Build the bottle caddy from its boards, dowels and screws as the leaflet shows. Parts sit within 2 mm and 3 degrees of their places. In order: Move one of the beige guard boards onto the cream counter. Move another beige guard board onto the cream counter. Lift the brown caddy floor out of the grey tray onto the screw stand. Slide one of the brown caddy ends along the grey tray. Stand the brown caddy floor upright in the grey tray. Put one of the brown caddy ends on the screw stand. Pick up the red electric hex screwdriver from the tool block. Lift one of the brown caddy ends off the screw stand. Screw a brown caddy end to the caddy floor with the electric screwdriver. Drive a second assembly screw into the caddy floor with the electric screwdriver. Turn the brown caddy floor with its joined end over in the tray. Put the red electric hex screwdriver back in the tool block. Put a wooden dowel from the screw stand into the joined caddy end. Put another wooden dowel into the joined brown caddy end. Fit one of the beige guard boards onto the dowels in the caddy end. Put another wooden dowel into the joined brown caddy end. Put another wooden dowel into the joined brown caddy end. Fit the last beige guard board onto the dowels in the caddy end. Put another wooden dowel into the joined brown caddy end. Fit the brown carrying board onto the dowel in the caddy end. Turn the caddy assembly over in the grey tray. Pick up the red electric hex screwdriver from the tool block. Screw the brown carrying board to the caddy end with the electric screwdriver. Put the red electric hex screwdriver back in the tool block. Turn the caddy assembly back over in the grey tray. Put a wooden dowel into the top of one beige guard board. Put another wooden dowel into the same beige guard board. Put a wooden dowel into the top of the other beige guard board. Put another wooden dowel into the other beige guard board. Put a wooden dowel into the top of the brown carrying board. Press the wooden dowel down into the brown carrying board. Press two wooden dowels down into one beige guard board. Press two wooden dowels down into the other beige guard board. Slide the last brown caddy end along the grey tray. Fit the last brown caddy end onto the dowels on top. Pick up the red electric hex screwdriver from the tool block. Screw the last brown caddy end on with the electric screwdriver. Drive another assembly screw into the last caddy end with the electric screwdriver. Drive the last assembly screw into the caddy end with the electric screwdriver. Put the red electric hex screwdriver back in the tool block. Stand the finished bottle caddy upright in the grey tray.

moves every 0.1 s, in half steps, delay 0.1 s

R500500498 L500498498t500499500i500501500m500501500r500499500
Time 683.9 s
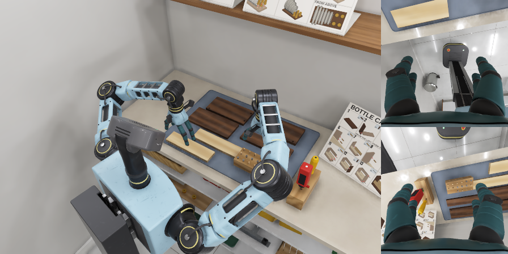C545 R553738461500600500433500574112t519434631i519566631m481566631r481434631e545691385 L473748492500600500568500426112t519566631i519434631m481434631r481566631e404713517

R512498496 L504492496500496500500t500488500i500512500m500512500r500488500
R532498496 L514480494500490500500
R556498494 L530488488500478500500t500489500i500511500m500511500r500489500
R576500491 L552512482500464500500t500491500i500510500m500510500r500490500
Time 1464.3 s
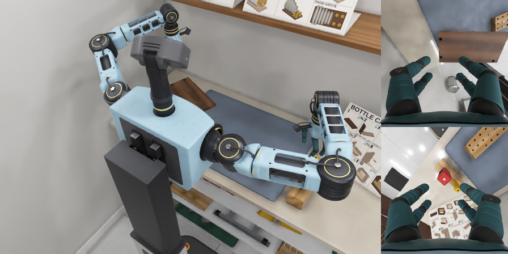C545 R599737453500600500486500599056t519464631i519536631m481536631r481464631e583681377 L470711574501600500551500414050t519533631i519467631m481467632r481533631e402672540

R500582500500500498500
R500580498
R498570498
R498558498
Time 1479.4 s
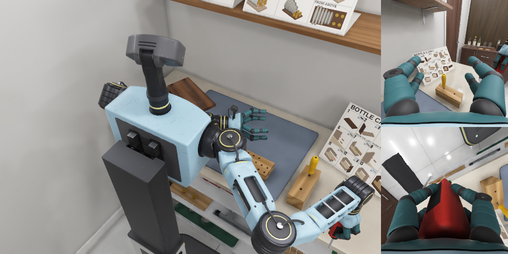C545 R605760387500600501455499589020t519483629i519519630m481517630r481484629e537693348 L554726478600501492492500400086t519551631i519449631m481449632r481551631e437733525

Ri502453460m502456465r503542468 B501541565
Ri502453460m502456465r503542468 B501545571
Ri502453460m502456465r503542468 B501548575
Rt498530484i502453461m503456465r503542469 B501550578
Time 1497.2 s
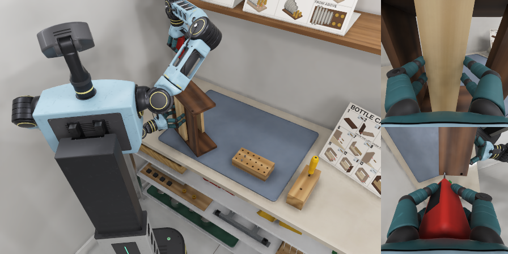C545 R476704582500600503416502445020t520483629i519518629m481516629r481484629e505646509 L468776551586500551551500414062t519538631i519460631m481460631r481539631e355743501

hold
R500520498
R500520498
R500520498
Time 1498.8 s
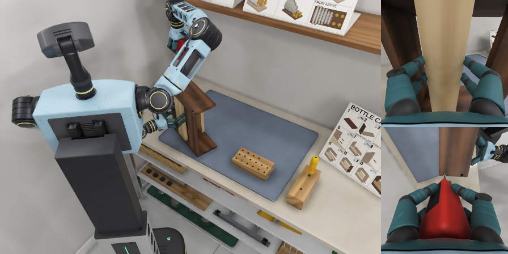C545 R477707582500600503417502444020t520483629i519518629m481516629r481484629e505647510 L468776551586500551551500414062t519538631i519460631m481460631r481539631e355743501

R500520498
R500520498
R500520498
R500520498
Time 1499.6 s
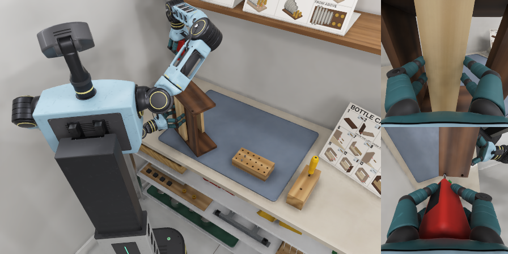C545 R477708582500600503417502444020t520482629i519518629m481516629r481484629e505647510 L468776551586500551551500414062t519538631i519460631m481460631r481539631e355743501

R500520498
R500520498
R500522498
hold
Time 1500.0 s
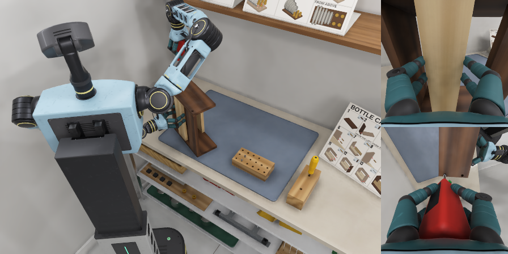C545 R477709582500600503417502444020t520482629i519518629m481516629r481484629e505647510 L468776551586500551551500414062t519538631i519460631m481460631r481539631e355743501

hold
R500520500
R500522500
hold
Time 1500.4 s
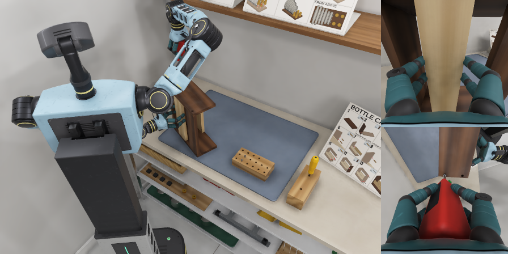C545 R477709582500600503417502444020t520482629i519518629m481516629r481484629e505647510 L468776551586500551551500414062t519538631i519460631m481460631r481539631e355743501

hold
R500520498
R500522498
hold
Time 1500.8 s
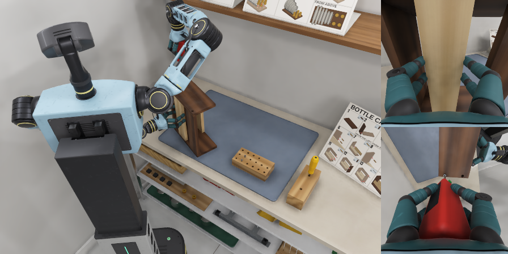C545 R477710582500600503418502443020t520482629i519518629m481516629r481484629e505647510 L468776551586500551551500414062t519538631i519460631m481460631r481539631e355743501

hold
hold
hold
hold
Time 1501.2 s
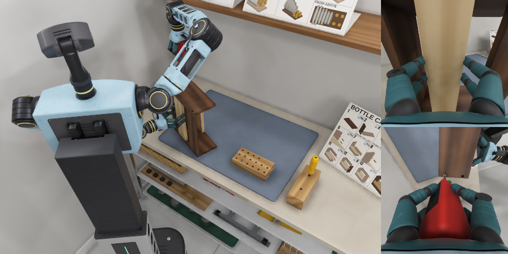C545 R477710582500600503418502443020t519482629i519518629m481516629r481484629e505648510 L468776551586500551551500414062t519538631i519460631m481460631r481539631e355743501

hold
hold
L496498498
R500516498
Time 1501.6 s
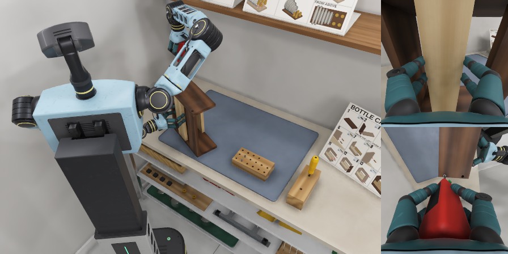C545 R477711582500600503418502443020t519482629i519518629m481516629r481485629e505648510 L468776551586500551551500414062t519538631i519460631m481460631r481539631e355743501

R500518498
R500520498
R500520498
R500520500
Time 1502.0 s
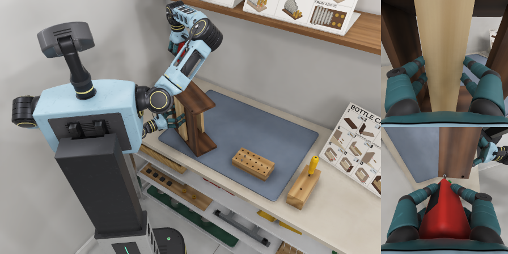C545 R477711582500600503418502443020t519482629i519518629m481517629r481485629e506648510 L468776551586500551551500414062t519538631i519460631m481460631r481539631e355743501

R500522500
hold
hold
R500522498
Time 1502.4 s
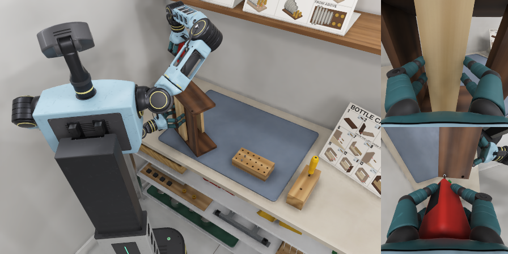C545 R476711582500600503418502443020t519482629i519518629m481517629r481485629e505648510 L468776551586500551551500414062t519538631i519460631m481460631r481539631e355743501

hold
L498498498
R504522500
hold
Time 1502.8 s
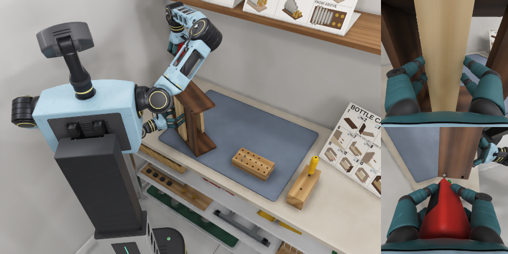C545 R476712582501600503419502442020t519482629i519518629m481517629r481485629e505648510 L468776551586500550550500414062t519538630i519460631m481460631r481538631e355743501

hold
hold
hold
hold
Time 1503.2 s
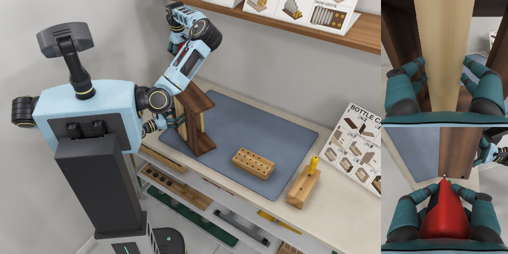C545 R476712582501600503419502442020t519482629i519518629m481517629r481485629e505648510 L468776551586500550550500414062t519538630i519460631m481460631r481538631e355743501

R502524498
hold
R502522498
hold
hold
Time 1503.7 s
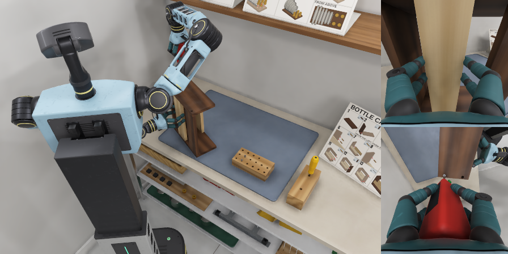C545 R476712582501600503419502442020t519482629i519518629m481517629r481485629e505648510 L468776551586500550550500414062t519538630i519460631m481460631r481538631e355743501

hold
hold
R502524500
hold
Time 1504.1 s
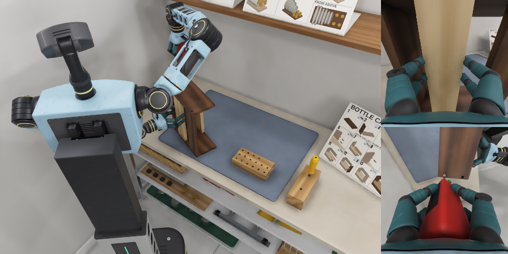C545 R476712582501600503418502442020t519482629i519518629m481517629r481485629e505648510 L468776551586500550550500414062t519538630i519460631m481460631r481538631e355743501

hold
R502522498
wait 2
R504522500
R504524500
hold
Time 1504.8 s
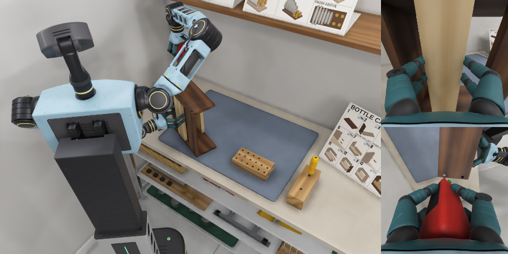C545 R476712582501600503418502442020t519482629i519518629m481517629r481485629e505648510 L468776551586500550550500414062t519538630i519460631m481460631r481538631e355743501

hold
R502522498
hold
hold
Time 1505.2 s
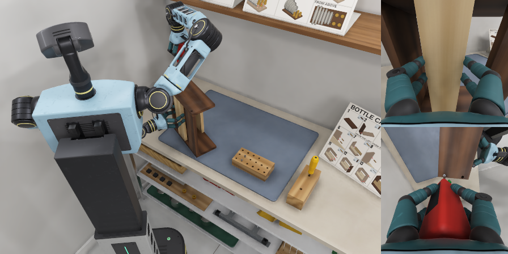C545 R476712582501600503418502442020t519482629i519518629m481517629r481485629e505648510 L468776551586500550550500414062t519538630i519460631m481460631r481538631e355743501

R502516500498500500500
R502508500498490500500
R502502500498484500500
R500496498500482500500
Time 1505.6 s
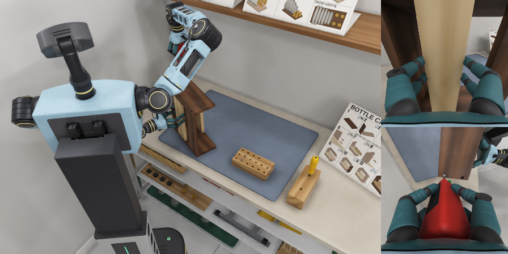C545 R476712582501600502421502439020t519482629i519518629m481517629r481485629e505648511 L468776551586500550550500414062t519538630i519460631m481460631r481538631e355743501

R500494496500486500500
hold
R498486496 Lt500462488m501557473r501445473
R498478496
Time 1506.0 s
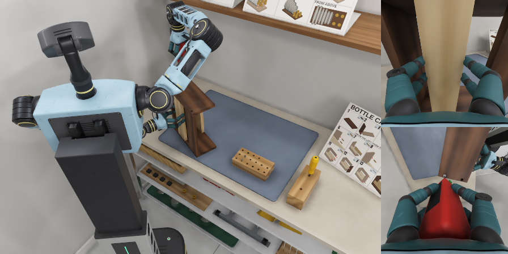C545 R477712582500600502427501432020t520483629i519519630m481516629r481484629e506648510 L468776551587500550550500413062t519538630i519460631m481460631r481538631e354743501

R498468496
R498466496
R496472496
hold
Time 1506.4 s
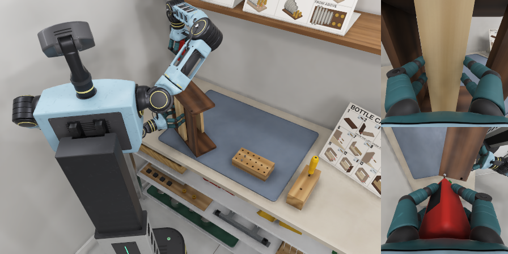C545 R477707582500600502427501432020t520483629i519519630m481516629r481484629e505647509 L468776551586500550550500414062t519538630i519460631m481460631r481538631e354743501

hold
hold
hold
R502474492500502500500
R508448486500504500500
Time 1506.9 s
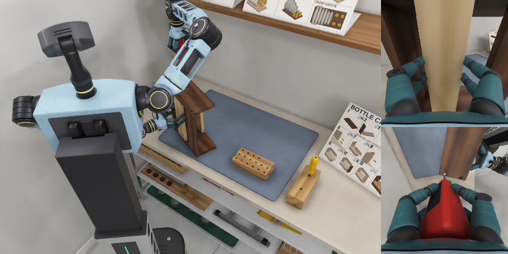C545 R477706582500600502427501432020t520483629i519519630m481516629r481484629e505646509 L468776551587500550550500413062t519538630i519460631m481460631r481538631e354743501

R518420474500508500500
R528404462500510500500e512486468
R536388452500512500500
R544376446500514500500
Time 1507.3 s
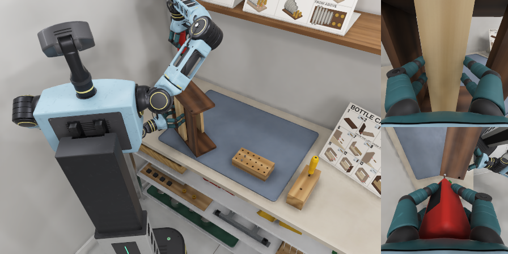C545 R479697580500600502425501434020t520483629i519519630m481516629r481484629e506644505 L468776551587500550550500413062t519538630i519460631m481460631r481538631e354743501

R550372438500516500500
R555376428500516500500
R569400413498518500500
R583430399498518498500e529496420
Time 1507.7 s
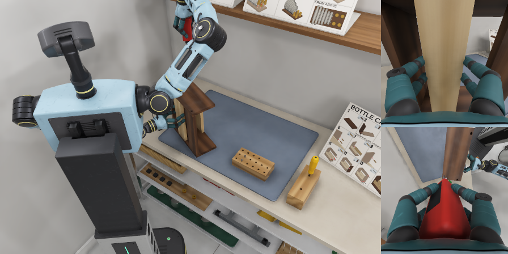C545 R488674569500600503419502441020t520483629i519519630m481516629r481484629e509641497 L468776551587500550550500413062t519538630i519460631m481460631r481538631e354743501

R593462387498518498500e531498400
R599482381498516500500e523498386
R599492379498516500500e511498382
R601496379498516500500e501500384
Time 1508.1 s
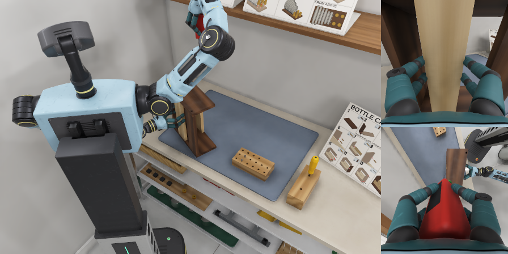C545 R504665552500600503413502450020t520483629i519519630m481516629r481484629e514641480 L468776551586500550550500414062t519538630i519460631m481460631r481538631e354743501

R601498379498516500500e495502390
R599504379498516500500e499516400
R593532387496518498500e507536410
R581564401496518498500e511552416
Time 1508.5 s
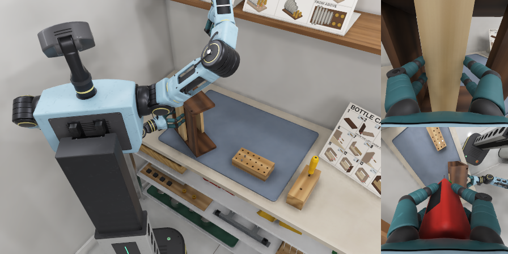C545 R521666532499600503409501458020t520483629i519519630m481516629r481484629e515642461 L468776551587500550550500413062t519538630i519460631m481460631r481538631e354743501

R559602426496518498500e511556426
R540626450498516498500e506552436
R526642464498516498500t498530482i501454464e502546446
R520648470498516500500e502544456
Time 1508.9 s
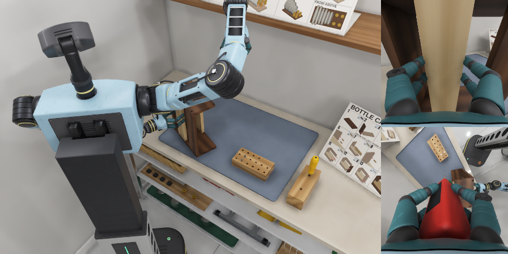C545 R534681519499600503405500468020t520483629i519519630m481516629r481484629e517651447 L468776551586500550550500414062t519538630i519460631m481460631r481538631e354743501

R518648472498516500500e500538460
R516648474498516500500e500530470
R516646474500514500500e498522478
R518646474500514500500e502520488
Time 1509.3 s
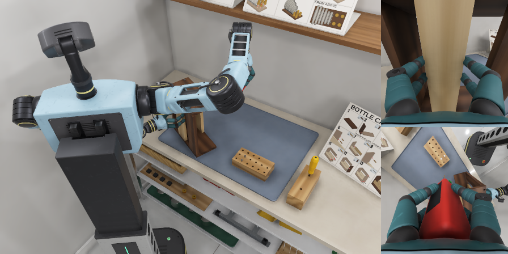C545 R538707515499600502403500477020t520483629i519519630m481516629r481484629e517658440 L468776551586500550550500414062t519538630i519460631m481460631r481538631e354743501

R518646472500514498500
R518646472500516498500
R518644474500516498500
R518640474500514500500
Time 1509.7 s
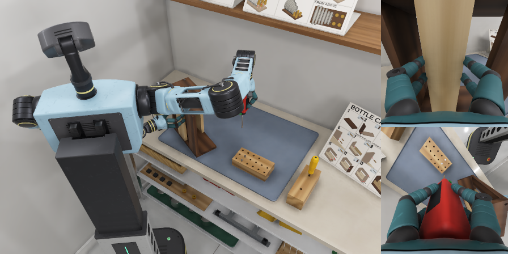C545 R541733511499600502401500486020t520483629i519519630m481516629r481484629e518661439 L468776551586500550550500414062t519538630i519460631m481460631r481538631e354743501

R516630476500514500500
R514616476500512498500
R510596482500510498500
R506578486
